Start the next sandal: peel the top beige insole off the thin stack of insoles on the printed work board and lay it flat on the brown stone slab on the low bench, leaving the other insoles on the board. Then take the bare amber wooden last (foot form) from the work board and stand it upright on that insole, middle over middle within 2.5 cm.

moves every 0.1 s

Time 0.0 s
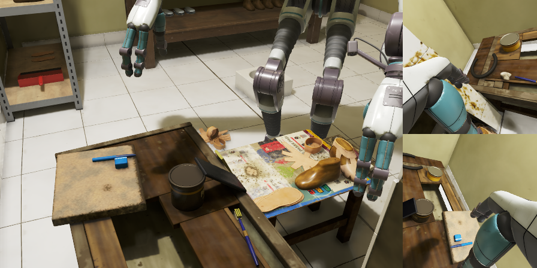C533 R470591479500600501461501408119t521486652i530630654m506630655e440552610 L583608392499600500539500592119t521513652i530370654m506370654e657606496

hold
Ri499500500m500498500
Ri497500500m500476498
Ri494500500m501446482
Ri493500499m502432454
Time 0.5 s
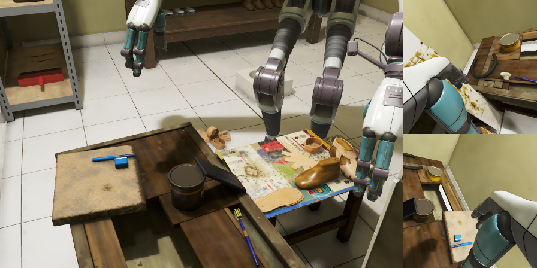C533 R470591479500600501461501408103t521486652i526629653m506591646e440552610 L583608392499600500539500592119t521513652i530370654m506370654e657606496

Rm502449448
Rm502477461
Ri499503499m501494483
Rm501498492
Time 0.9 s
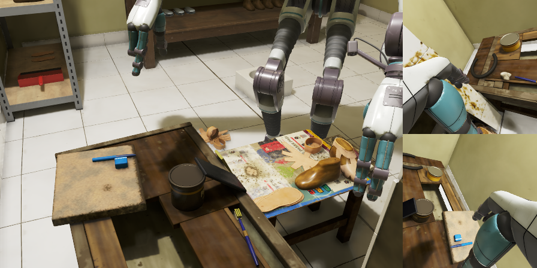C533 R470591479500600501461501408084t521486652i522627654m508555598e440552610 L583608392499600500539500592119t521513652i530370654m506370654e657606496

Ri499499500m500500494
R507501497500498500500t500503501i499494501
R517503493500496500500t500507501i500490501m500500498
R527508489500493500500t500510501i500490500
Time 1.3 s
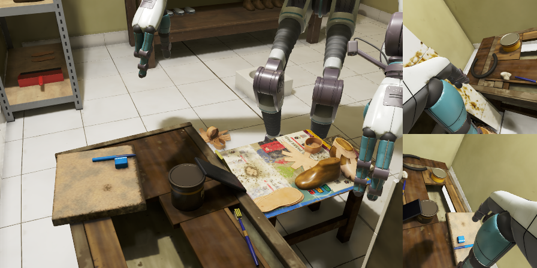C533 R475592477500600501464501407076t522491653i521620655m508555593e441554608 L583608392499600500539500592119t521513652i530370654m506370654e657606496

R533513486500491500500t500511500i500490500
R538520484500490500500t500510500i500490500
R540525483500489500500t500510500i500490500
R541529483499488500500t500511500i500489495
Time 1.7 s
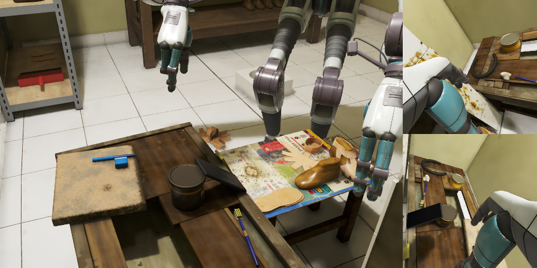C533 R488599472499600501476501403059t522502653i521609654m509554593e446565599 L583608392500600500539500592119t521513652i530370654m506370654e657606496

R540532483499488500500t500510499i501489489
R539534484500488500500t500511494i502490485e515522482
R537535484500488500500t501512486i501496492
R537535485499488499500t502511482i501497492
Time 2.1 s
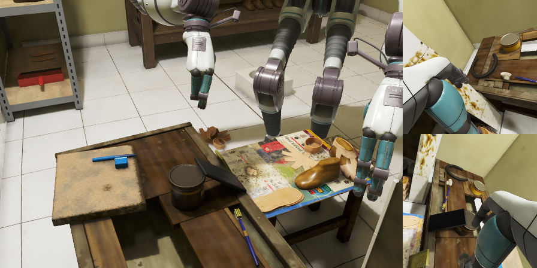C533 R506615464499600501496501400035t523519644i523595641m509554593e453575591 L583608392500600500539500592119t521513652i530370654m506370654e657605496

R536536485499488499500t502508495i501496497m500500499
R535537485499488500500t500507501i502489493m500500496
R534539486499488500500t500500497i500500498m500500499
R534539486499488499500t500502496i500499500
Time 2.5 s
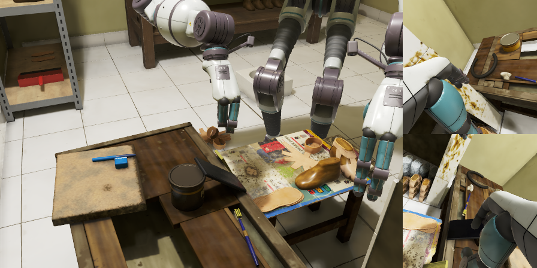C533 R521631458499600500513500401026t524526639i525589635m509554591e461583585 L583608392500600500539500592119t521513652i530370654m506370654e657605496

R533539486500488499500t500497495i499505501m500500502
R533539486500489500500t500498497e516513481
R532540486499489500500
R531541487499488500500i500501500
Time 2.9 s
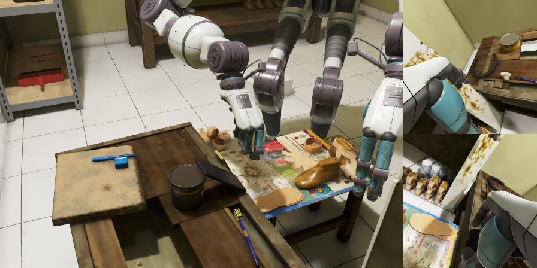C533 R535647453499600500530501405029t524524634i524592636m509554593e469589577 L583608392500600500539500592119t521513652i530370654m506370654e657606496

R530542488499488499500
R529541488499488499500
R527541488499489500500
R524538489500490500500
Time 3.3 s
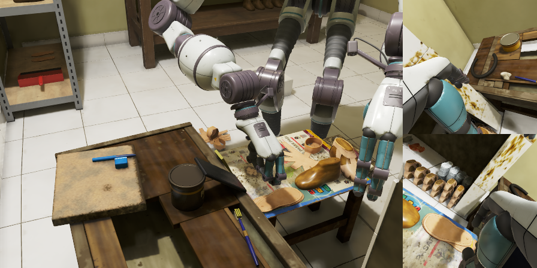C533 R547665448499600500546500411030t524523634i524593636m509554593e476594569 L583608392500600500539500592119t521513652i530370654m506370654e657606496

R520534492500491500500
R514527494500494499500
R508521497499497499500
R504513498
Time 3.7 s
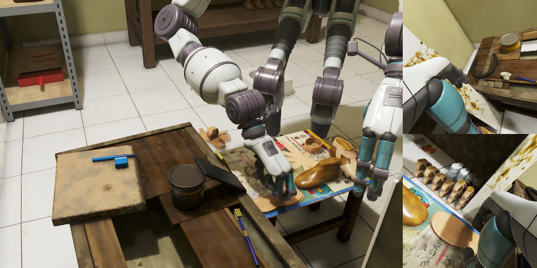C533 R552675446500600500552500415030t524523634i524593636m509554593e482596563 L583608392499600500539500592119t521513652i530370654m506370654e657606496

hold
R500501500500500500500
R500500500
hold
R500500494
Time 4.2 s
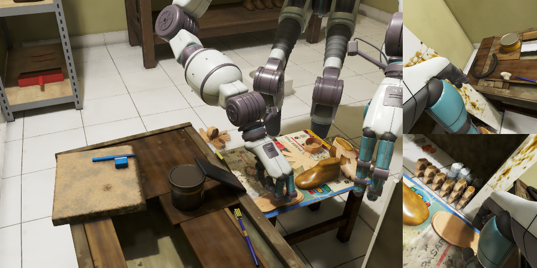C533 R553676446500600500552500415030t524523634i524593636m509554593e483597563 L583608392499600500539500592119t521513652i530370654m506370654e657606496

R499501487
R499502481
R499503481e504496482
R500502486
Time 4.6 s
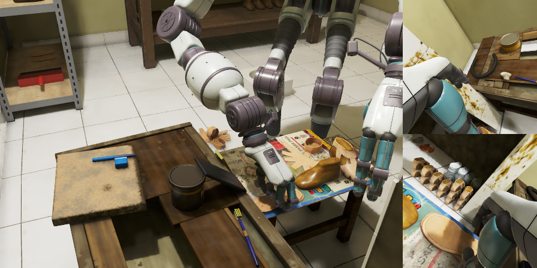C533 R553677440500600500552500415030t524523634i524593636m509554593e485596557 L583608392499600500539500592119t521513652i530370654m506370654e657605496

hold
hold
hold
hold
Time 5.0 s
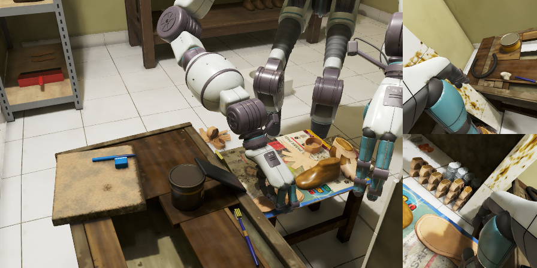C533 R553677438500600500552500415030t524523634i524593636m509554593e485595555 L583608392499600500539500592119t521513652i530370654m506370654e657605496

R499502500
R499504500
R500505500
R501506500
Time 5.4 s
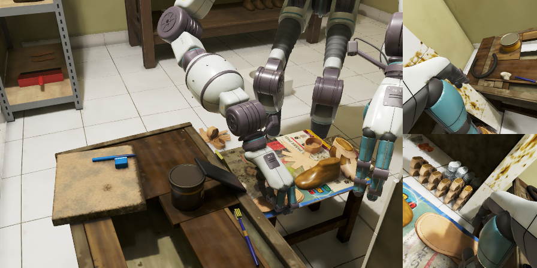C533 R552679438500600500552500415030t524523634i524593636m509554593e485596555 L583608392499600500539500592119t521513652i530370654m506370654e657605496

R500506500
R500506500
R500506500
R500506500
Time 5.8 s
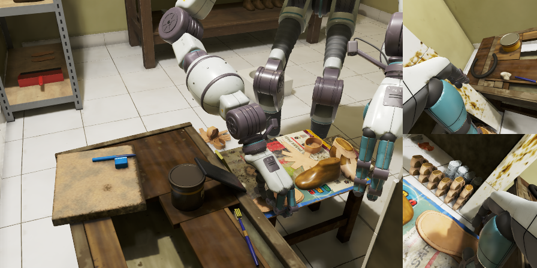C533 R552681438500600500552500415030t524523634i524593636m509554593e486596555 L583608392499600500539500592119t521513652i530370654m506370654e657605496

R500500500
hold
hold
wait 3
R498500503501500501500
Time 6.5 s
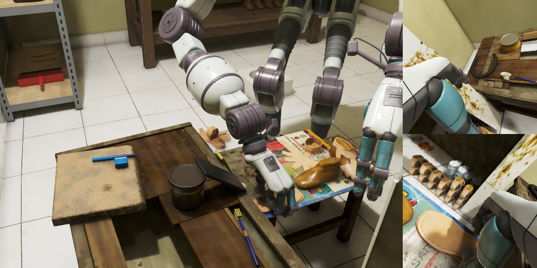C533 R552681438500600500552500415030t524523634i524593636m509554593e486596555 L583608392499600500539500592119t521513652i530370654m506370654e657605496

R496500507503500502500
R494500510
R493500511500500500500
R494501509497500499500
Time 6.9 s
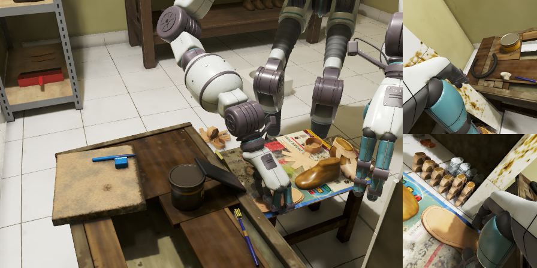C533 R551681441498600502552503415030t524523634i524593636m509554593e484596558 L583608392499600500539500592119t521513652i530370654m506370654e657605496

R497501504495500498500
hold
R499501500499500499500
hold
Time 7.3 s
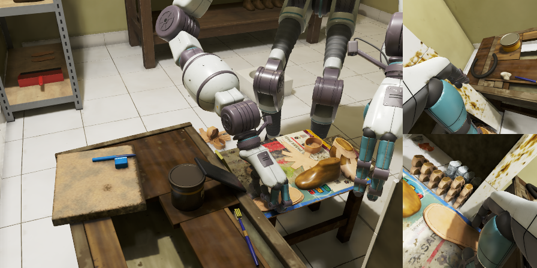C533 R549681442501600498552498415030t524523634i524593636m509554593e483596561 L583608392499600500539500592119t521513652i530370654m506370654e657605496

hold
Rt500502499i500499499
Rt501505499i501495499
R501501500t500509499i501492499
Rt500510500i501490500
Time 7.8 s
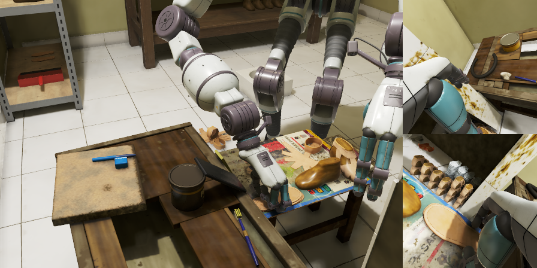C533 R550681442501600498552498415026t524526633i525590636m509554593e483596561 L583608392499600500539500592119t521513652i530370654m506370654e657605496

Rt500501499i500497499
Rt501503499i501496498m500500497
Rt501505498i501494497m500499496
hold
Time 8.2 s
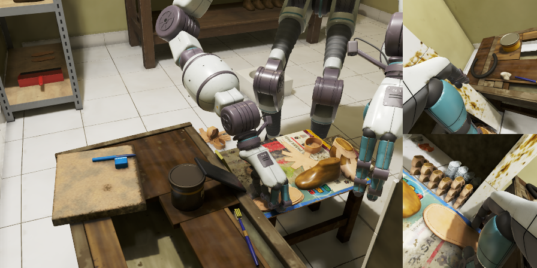C533 R550681442501600498552498415026t524526634i525590636m509554590e483596561 L583608392499600500539500592119t521513652i530370654m506370654e657605496

Rm500500496
R500499500m500500496
R500496500
R500492500m500500496
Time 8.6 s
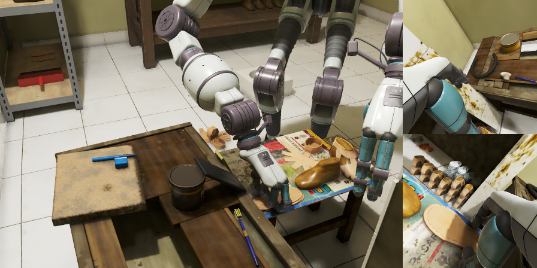C533 R550681442501600498552498415026t524526634i525590636m509554586e483596561 L583608392499600500539500592119t521513652i530370654m506370654e657605496

R500488500
R500484500m500500496
R500481500
R500479500m500501497
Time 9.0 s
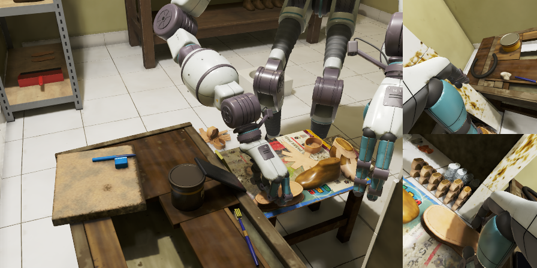C533 R550676442501600498552498415026t524526634i525590636m509554582e481595562 L583608392499600500539500592119t521513652i530370654m506370654e657605496

R500479500
R500486500
Rm500501498
hold
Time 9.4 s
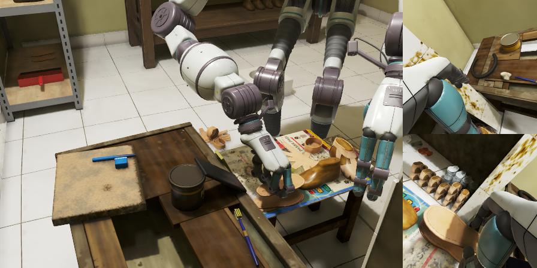C533 R550669442501600498552498415026t524526634i525590636m509555580e479594562 L583608392499600500539500592119t521513652i530370654m506370654e657605496

hold
R499493500500504500500
R499485500500509500500
R498478500500513500500
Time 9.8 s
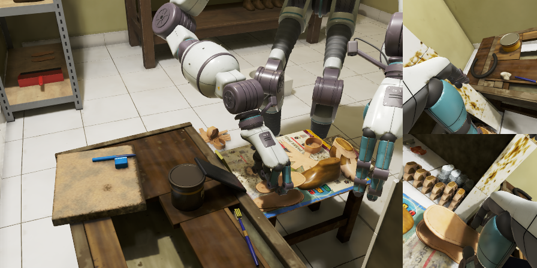C533 R549666442501600498547498412027t524526634i525590636m509556578e480595563 L583608392499600500539500592119t521513652i530370654m506370654e657605496

R497474500500516500500
R493470500500519500500e507508511
R490469500500520500500
R486470499500520500500
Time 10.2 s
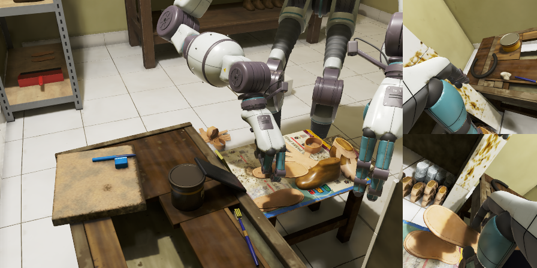C533 R546652442501600497520497402027t524526634i525590636m509556578e483598568 L583608392499600500539500592119t521513652i530370654m506370654e657606496

R484472499500520500500
R481473499500520501500
R479475499500520501500
R476478499501520501500
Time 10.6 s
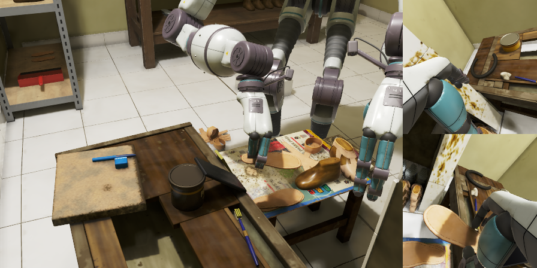C533 R538641441500600497491497400027t524526634i525590636m509556578e487601571 L583608392499600500539500592119t521513652i530370654m506370654e657606496

R474481499501520501500
R473483499500520501500e506502498
R472484499500520500500
R470486499501520500500
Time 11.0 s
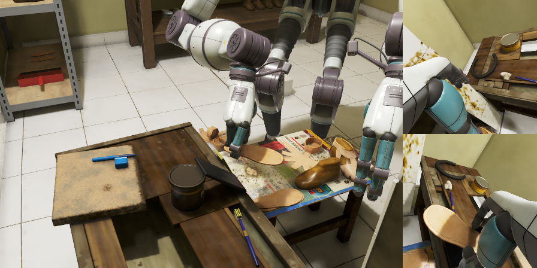C533 R526634441500600497463498407027t524526634i525590636m509556578e490603571 L583608392499600500539500592119t521513652i530370654m506370654e657605496

R469489498501520501500
R468491498500520501500
R468492498500520501500
R468494499501520501500e505501491
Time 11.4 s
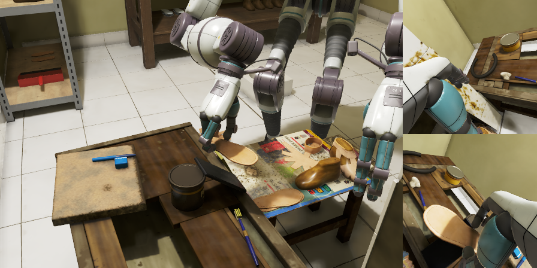C533 R514631440499600498441498419027t524526634i525590636m509556578e493604569 L583608392499600500539500592119t521513652i530370654m506370654e657605496

R468496498501520501500e504500489
R467498498501520501500e505500489
R467498498500520501500e506500489
R466499498500520501500
